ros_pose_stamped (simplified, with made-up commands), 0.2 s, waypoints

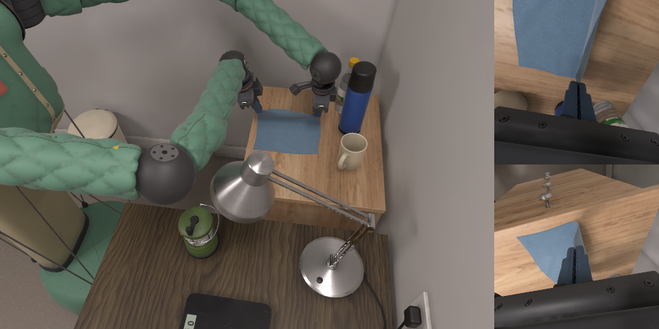R 715 317 849, 31 14 -94, -4 99 14, 2. L 914 323 848, 0 14 -99, -4 99 14, 2. Camera 863 -566 1736, -13 58 -80, 99 16 -5
right_pose: {position: {x: 0.7148, y: 0.3168, z: 0.8488}, orientation: {x: -0.011, y: 0.985, z: 0.070, w: 0.158}}
right_gripper: {position: 0.0020}
left_pose: {position: {x: 0.9138, y: 0.3234, z: 0.8476}, orientation: {x: -0.022, y: 0.997, z: 0.069, w: 0.001}}
left_gripper: {position: 0.0018}

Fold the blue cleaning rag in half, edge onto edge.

right_pose: {position: {x: 0.7155, y: 0.2791, z: 0.8443}, orientation: {x: -0.006, y: 0.983, z: 0.101, w: 0.154}}
right_gripper: {position: 0.0002}
left_pose: {position: {x: 0.9145, y: 0.2859, z: 0.8438}, orientation: {x: -0.022, y: 0.995, z: 0.100, w: -0.003}}
left_gripper: {position: 0.0011}
